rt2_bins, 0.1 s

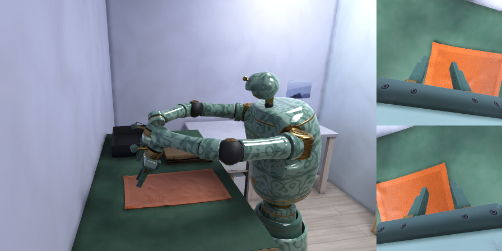R 731 -114 122, 44 1 -90, 0 -100 -1, 47. L 731 126 120, 44 -1 -90, -1 -100 0, 47. Base. Camera 721 1132 677, -18 -94 -30, -98 18 1

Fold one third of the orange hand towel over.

0 128 128 128 128 128 128 146 128 128 128 128 128 128 147 132 128 128
